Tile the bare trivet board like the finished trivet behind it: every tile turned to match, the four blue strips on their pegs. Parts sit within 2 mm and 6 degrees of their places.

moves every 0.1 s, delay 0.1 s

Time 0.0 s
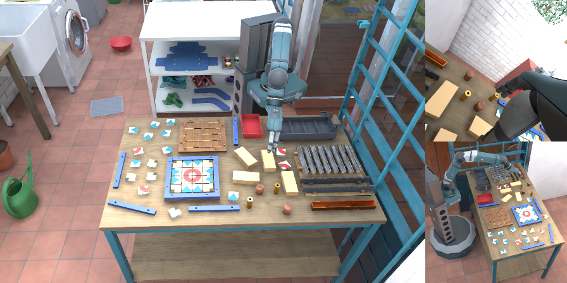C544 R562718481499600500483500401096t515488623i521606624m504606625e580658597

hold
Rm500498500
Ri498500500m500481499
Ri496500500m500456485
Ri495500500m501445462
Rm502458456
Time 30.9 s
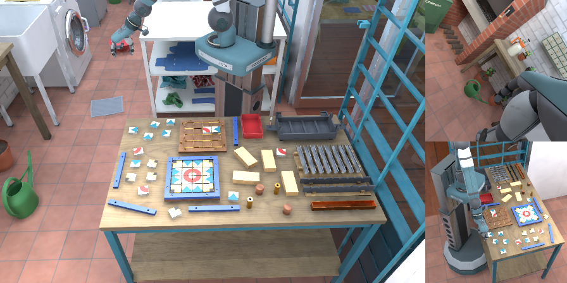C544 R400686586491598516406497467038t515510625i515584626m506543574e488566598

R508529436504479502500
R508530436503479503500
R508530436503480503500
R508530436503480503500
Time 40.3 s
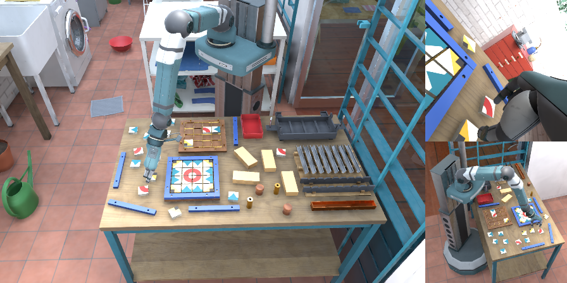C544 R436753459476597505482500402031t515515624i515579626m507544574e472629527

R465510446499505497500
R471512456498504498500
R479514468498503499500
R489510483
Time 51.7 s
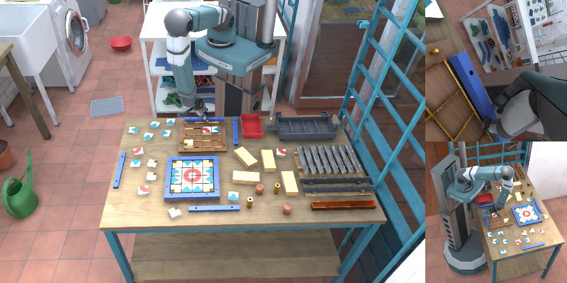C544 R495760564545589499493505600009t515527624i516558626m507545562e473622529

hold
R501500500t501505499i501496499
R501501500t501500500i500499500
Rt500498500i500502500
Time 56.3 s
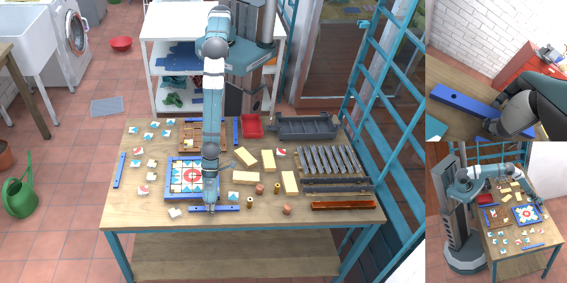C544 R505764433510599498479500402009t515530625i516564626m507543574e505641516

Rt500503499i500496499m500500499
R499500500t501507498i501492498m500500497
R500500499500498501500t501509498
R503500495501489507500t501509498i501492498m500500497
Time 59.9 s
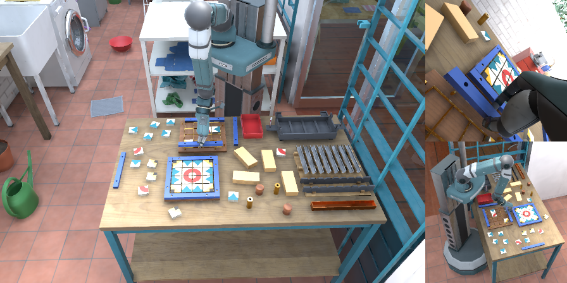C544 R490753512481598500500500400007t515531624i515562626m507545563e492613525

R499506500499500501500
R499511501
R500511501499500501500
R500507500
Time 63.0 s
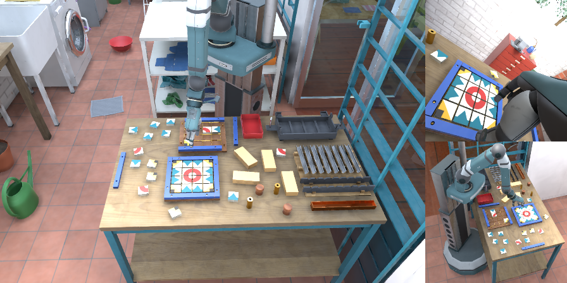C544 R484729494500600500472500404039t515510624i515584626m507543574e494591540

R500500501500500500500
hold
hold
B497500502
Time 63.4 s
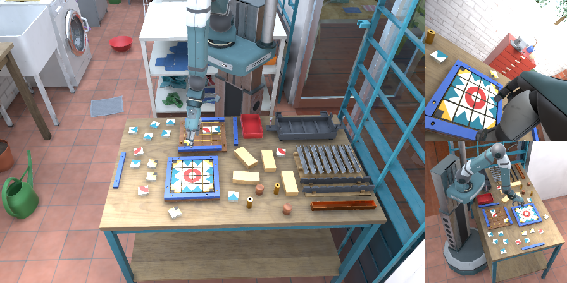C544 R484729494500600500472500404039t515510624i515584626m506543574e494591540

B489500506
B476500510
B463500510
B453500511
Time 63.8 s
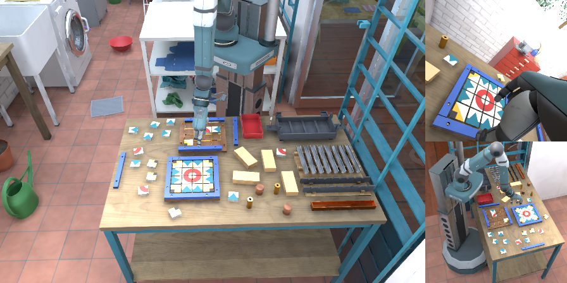C544 R496730499500600500477500403038t515510624i515584626m506543574e504591546

B445500517
B438500522
R501499500 B435500525
B434501527
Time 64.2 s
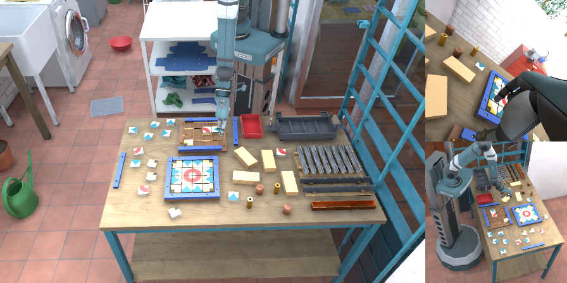C544 R522729517500600500485500401038t515510624i515584626m506543574e525591564

B436501527
B441501528
B448501528
B457501523
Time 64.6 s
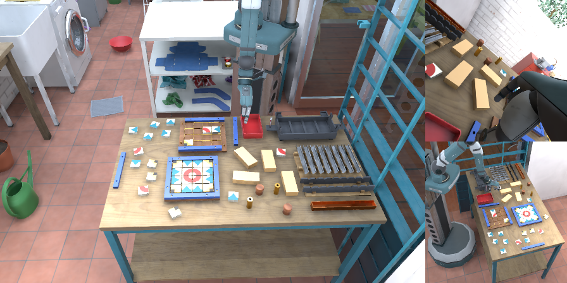C544 R546729537500600500492500400038t515510624i515584626m506543574e545591584

B467501519
B480502513
R499501499 B492502508
B500502511
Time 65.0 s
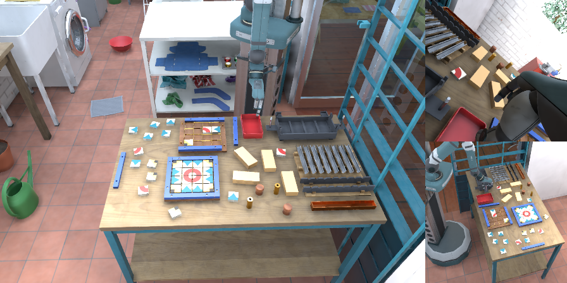C544 R555729545500600500496500400038t515510624i515584626m506543574e553591592

B501502522
R501500500 B500502535
B500502548
B500502559
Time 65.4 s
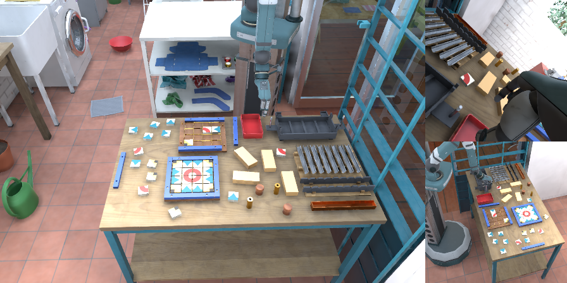C544 R566729544500600500505500400038t515510624i515584626m506543574e560591591

R500500499 B500502566
B499502572
B499502576
B499502577
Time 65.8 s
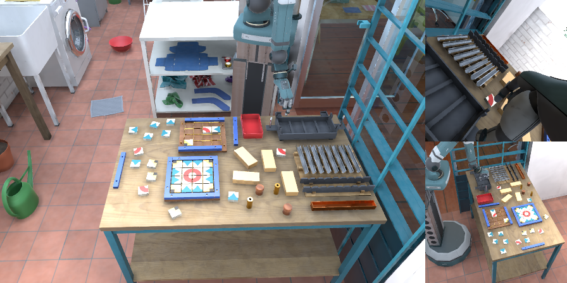C544 R592729548500600500526500403038t515510624i515584626m506543574e576590592

R500500500 B500502574
B500502570
B499502562
B499502552
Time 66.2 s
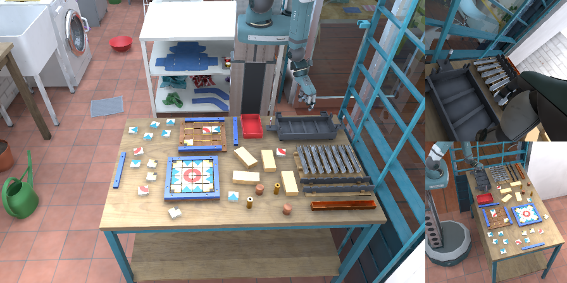C544 R616729556500600500545500411038t515510624i515584626m506543574e591591596

B499502542
R499500500 B499502529
B499502515
R499500500 B503502506
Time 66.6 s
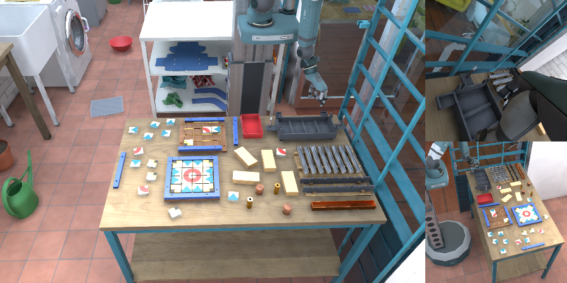C544 R626729562500600500553500416038t515510624i515584626m506543574e597591599

B512502505
B524502507
B537502507
B548501509
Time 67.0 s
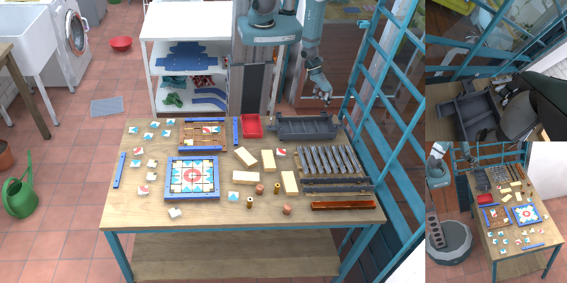C544 R631729558500600500557500418038t515510624i515584626m506543574e600591596

B557501513
B562501517
B565501520
B565501521
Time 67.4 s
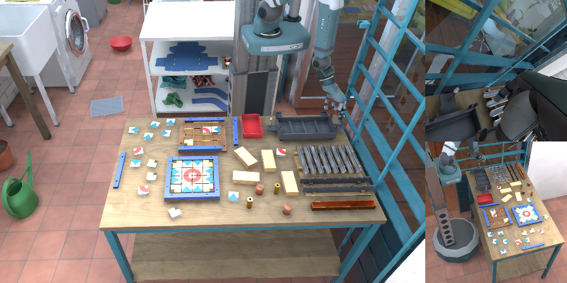C544 R642729538500600500562500422038t515510624i515584626m506543574e608591576

B562501520
B557500519
B550500516
B541499514
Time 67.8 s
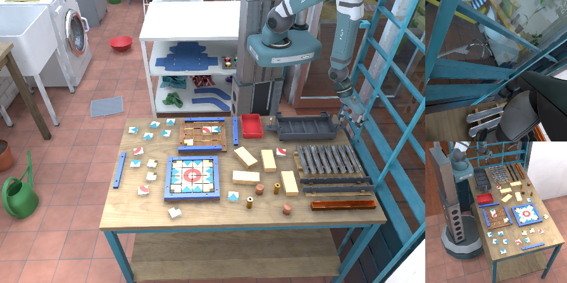C544 R656730517500600500568500427038t515510624i515584626m506543574e621591549

B529499509
R499499501 B516499505
hold
hold
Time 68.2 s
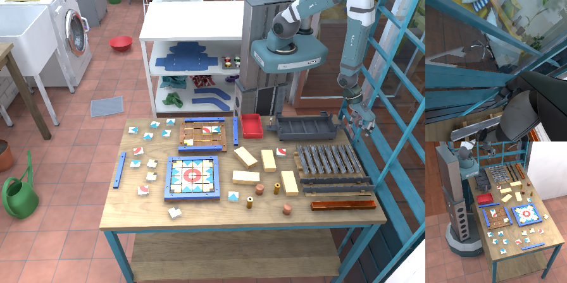C544 R660730510500600500569500428038t515510624i515584626m506543574e624591541

hold
hold
hold
R500500500
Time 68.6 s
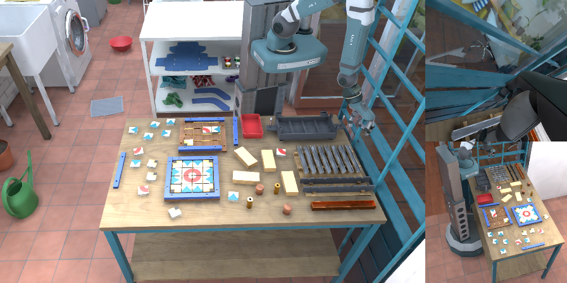C544 R660729510500600500570500428038t515510624i515584626m506543574e624591542

hold
hold
hold
R486496494500504500500 B500500500
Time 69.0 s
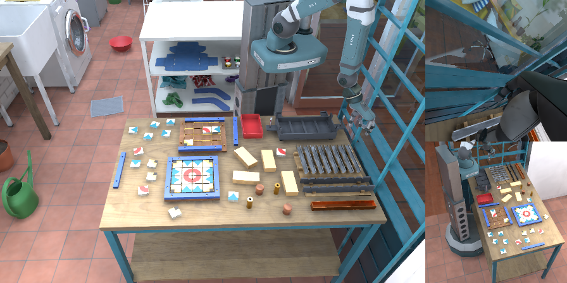C544 R660729511500600500570500428038t515510624i515584626m506543574e625591542

R469493488501509499500
R453496484501514499500
R442502482501517499500
R437506484501519499500
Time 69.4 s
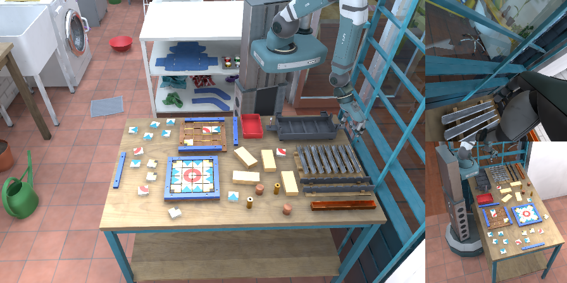C544 R643728505501600501555500417038t515510624i515584626m506543574e616588537

R434509488500520499500
R433511493500521498500
R433512498500521499500
R433514503500521499500
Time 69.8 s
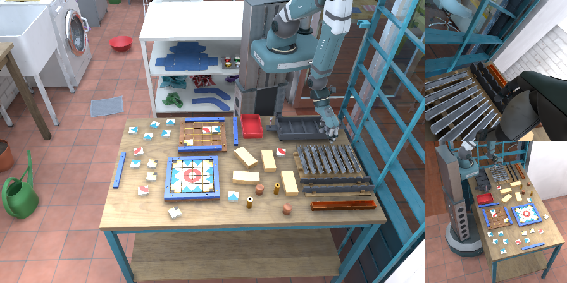C544 R617732502505600501528500404038t515510624i515584626m506543574e603592527

R437515506500520499500
R458511504500514500500
R481505502
hold
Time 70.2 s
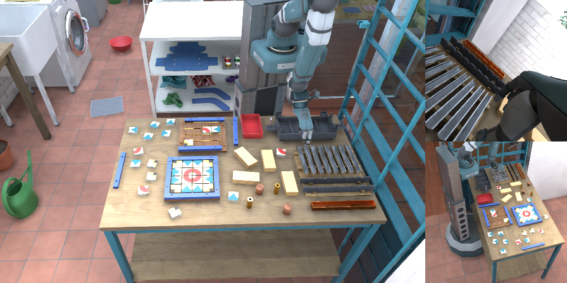C544 R600737503506600500509500400038t515510624i515584626m506543574e592597520

hold
hold
hold
hold
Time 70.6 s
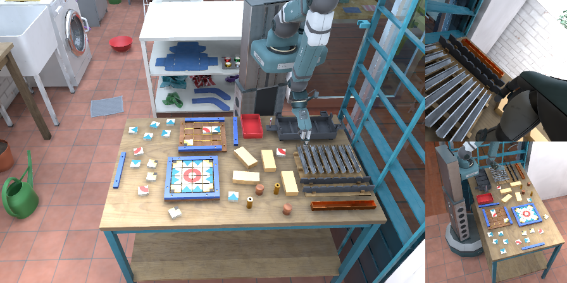C544 R599737503506600500509500400038t515510624i515584626m506543574e592597520

hold
hold
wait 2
R496502500501502500500
R495502500
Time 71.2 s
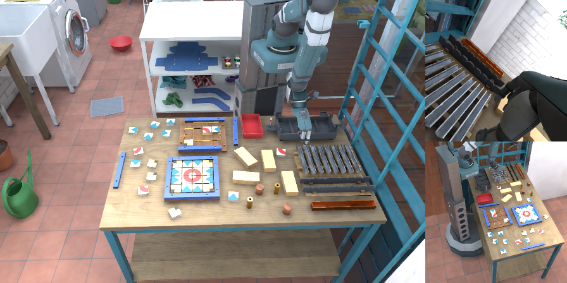C544 R599737503506600500509500400038t515510624i515584626m506543574e591597519

R497501500500501500500
hold
hold
hold
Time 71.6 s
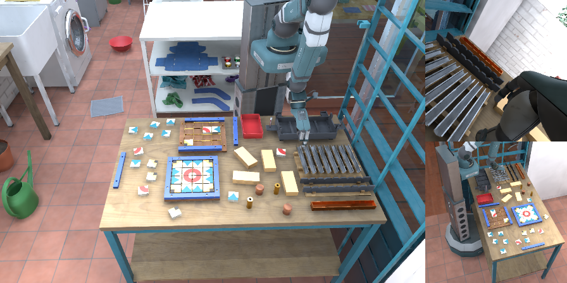C544 R598737503506600501507500400038t515510624i515584626m506543574e591597519

hold
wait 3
R496502501500502500500
R495502501
hold
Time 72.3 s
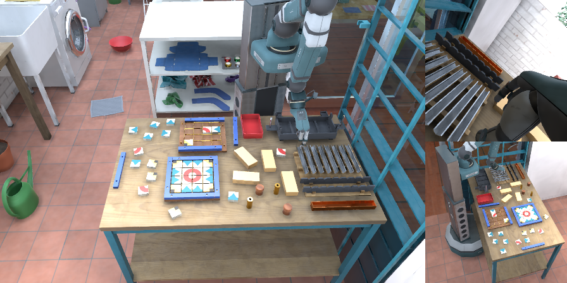C544 R597738503506600501506500400038t515510624i515584626m506543574e590598518

hold
hold
hold
hold
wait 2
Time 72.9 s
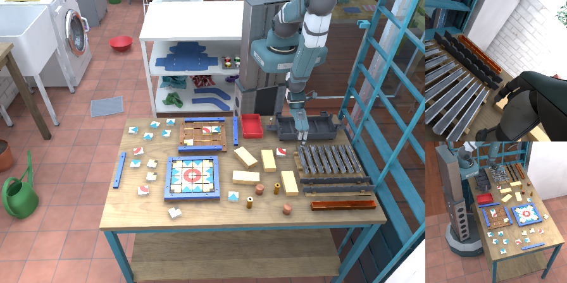C544 R597738503506600501506500400038t515510624i515584626m506543574e590598518

hold
R491510503500504500500
R480522507500508499500
R472535510500511499500
R470541512500511499500
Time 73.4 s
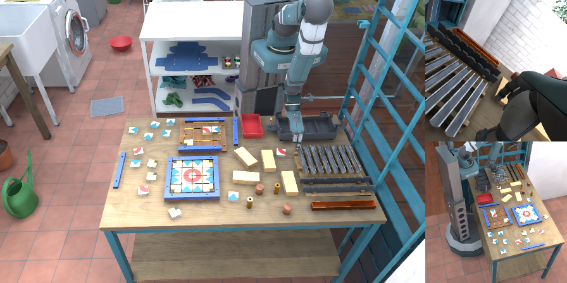C544 R590746506507600500496500400038t515510624i515584626m506543574e585609511

R474537511500510500500
R481529509499507500500
R489516505499504500500
hold
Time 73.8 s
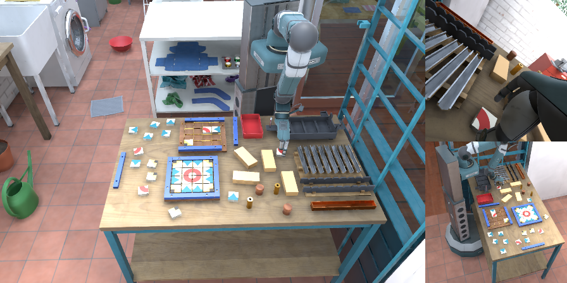C544 R582759509508600499485500401038t515510624i515584626m506543574e577625505

hold
hold
hold
R500505501t500505500i500496500
R500510501
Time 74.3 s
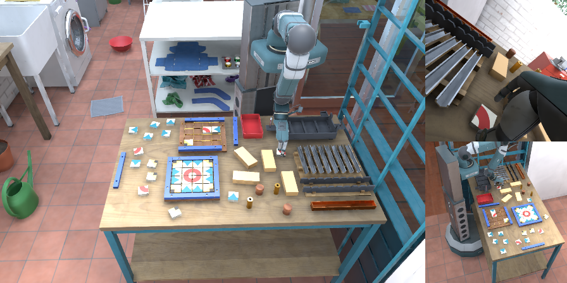C544 R582759509508600499485500401038t515510624i515584626m506543574e577626505

R500512500500501500500i500496500
R500510500t500504500i500495500
R500507500i500495500
R500504500t500503500i500495500
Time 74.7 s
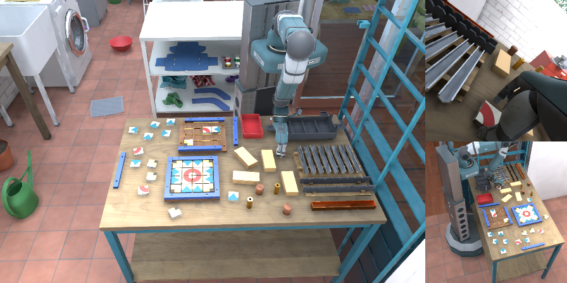C544 R582763510508600499484500401030t515516624i515578626m506543574e577631503

R500502500t500504500i500494500
Rt500504500i500494500
Rt500504500i500494500
R500500500500502499500t500501500i500498500
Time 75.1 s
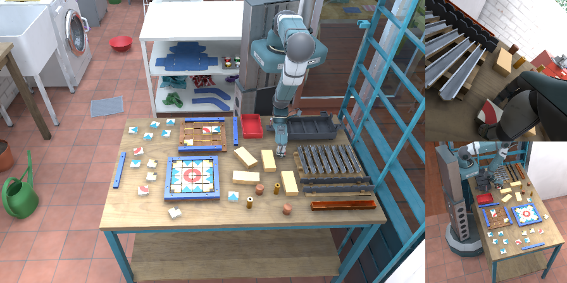C544 R582764510508600499484500401024t515519625i515572626m506543574e576631503

R499500501498511493500t500504499i500495499m500500499
R497501502496521486500t500507499i500493498m500500497
R497501502494525483500
R497501502493523483500t501508499i501492499m500500497
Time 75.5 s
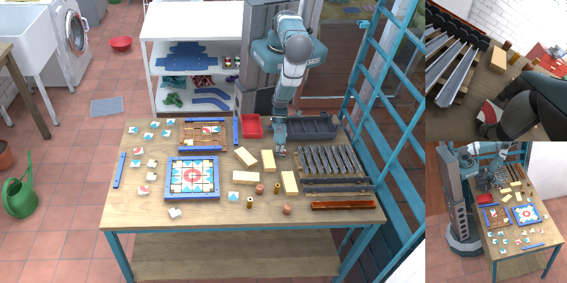C544 R582764510518598494469500405023t515519624i515570626m507543573e575634503

R498501502495514490500t501508499m500500497
R499499501498505496500m500500497
R500494500
R499487500500500500500m500500497
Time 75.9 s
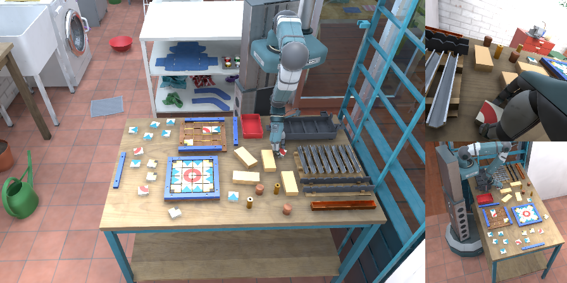C544 R581764510531593482449501414022t515520624i515570626m507543569e573638502

R497476499500501500500
R492466498501502500500
R478460494502507501500m500501498
R472467492502508501500
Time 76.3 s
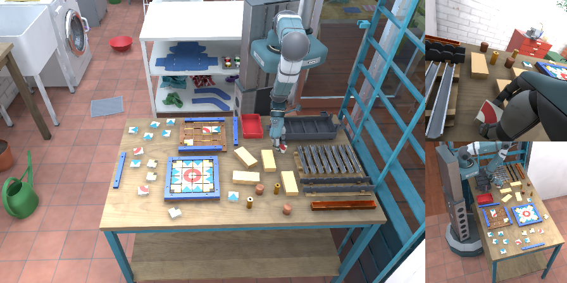C544 R579752509530594482447501415022t515520624i515570626m507543567e569622507

R482483495502505500500
R494496499501502500500
hold
R500500500
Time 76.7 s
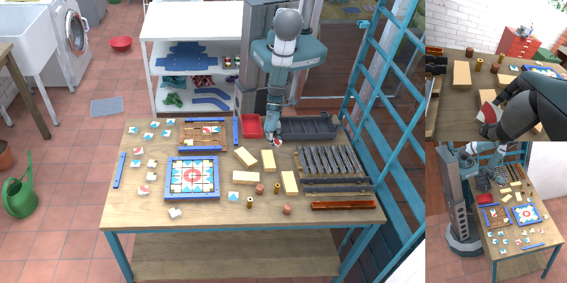C544 R572746507528594482441503419023t515520624i515570626m507544565e565615510

hold
hold
hold
hold
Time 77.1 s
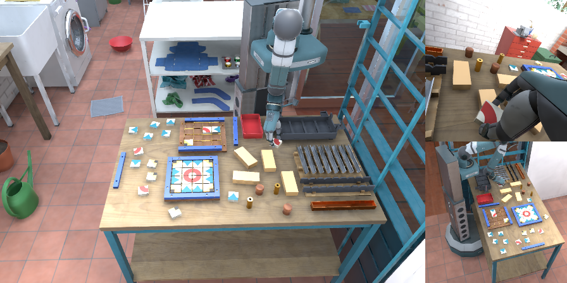C544 R572746507528594482441502419023t515520624i515570626m507544565e565615510

hold
R505503502501493504500
R510507504503486508500
R514513506504479512500
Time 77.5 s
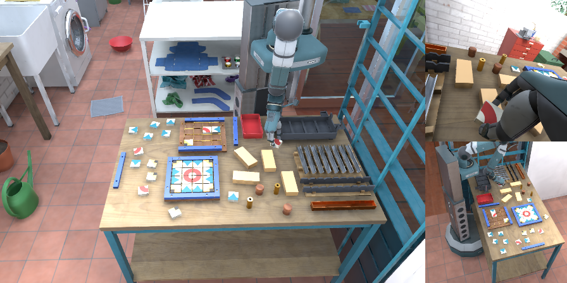C544 R573747508526595485446501416023t515520624i515570626m507544565e566615510

R516518507505474515500
R516522508505472516500
R515525507504474515500
R511526505502481510500
